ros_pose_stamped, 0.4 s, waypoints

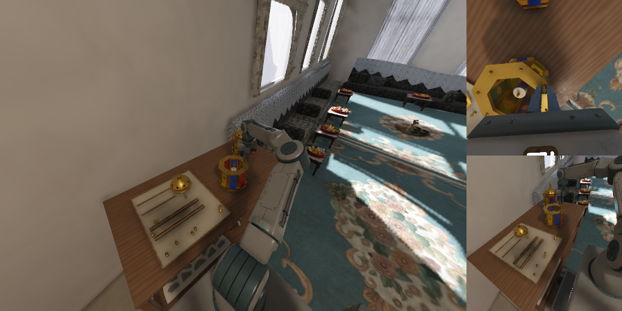R 482 -451 185, 0 0 -100, -70 -71 0, 10. Base. Camera -13 121 794, 58 -54 -61, -68 -74 1
pose: {position: {x: 0.4823, y: -0.4513, z: 0.1854}, orientation: {x: -0.924, y: 0.381, z: -0.001, w: 0.000}}
gripper: {position: 0.0103}
base: {forward: 0.0000, left: 0.0000, turn_left: 0.000}

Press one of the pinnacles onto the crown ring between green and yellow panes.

pose: {position: {x: 0.4825, y: -0.4521, z: 0.1865}, orientation: {x: -0.925, y: 0.381, z: -0.001, w: 0.000}}
gripper: {position: 0.0303}
